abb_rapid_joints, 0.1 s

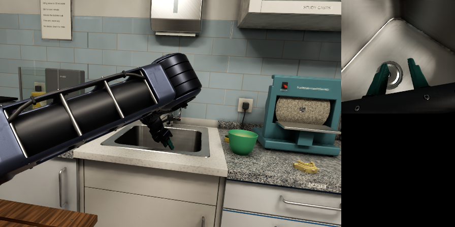R joints -43 70 62 83 -106 57 -97, 415 844 122, 39 47 -79, 78 -62 1, 38. Camera 564 -221 499, -14 97 -19, 99 15 6
MoveAbsJ [-42.8,69.9,62.2,82.6,-105.6,56.5,-96.7], vmax, fine, tool0;
g_MoveTo 37.9;

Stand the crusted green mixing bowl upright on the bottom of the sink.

MoveAbsJ [-37.9,66.6,63.8,83.6,-102.1,56.4,-102.2], vmax, fine, tool0;
